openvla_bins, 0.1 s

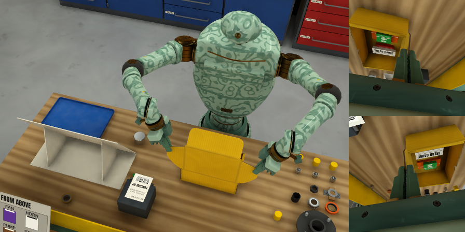R -21 123 1451, 36 74 57, 30 -67 68, 2. L 305 201 1389, -41 55 72, -27 68 -68, 2. Base. Camera 1359, 1 -67 -75

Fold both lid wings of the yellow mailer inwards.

130 126 131 128 139 138 7 129 125 130 127 117 118 7 128 128 128
